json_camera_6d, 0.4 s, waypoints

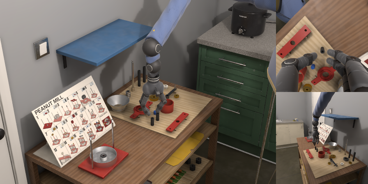R 78 95 2255, 0 86 51, -98 11 -19, 29, tips 0 -26 176, 15 25 178, -15 25 178. Base. Camera 2129, -1 -86 -51
{"arm": {"position": [0.078, 0.095, 2.255], "rotation": [0.218, 0.498, -0.840, -0.976, 0.115, -0.185], "gripper": 0.029, "thumb": [0.000, -0.026, 0.176], "index": [0.015, 0.025, 0.178], "middle": [-0.015, 0.025, 0.178]}, "base": [0.000, 0.000, 0.000]}

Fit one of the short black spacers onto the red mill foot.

{"arm": {"position": [0.080, 0.139, 2.281], "rotation": [0.218, 0.497, -0.840, -0.976, 0.115, -0.185], "gripper": 0.030, "thumb": [0.000, -0.027, 0.176], "index": [0.015, 0.026, 0.178], "middle": [-0.015, 0.026, 0.178]}, "base": [0.000, 0.000, 0.000]}
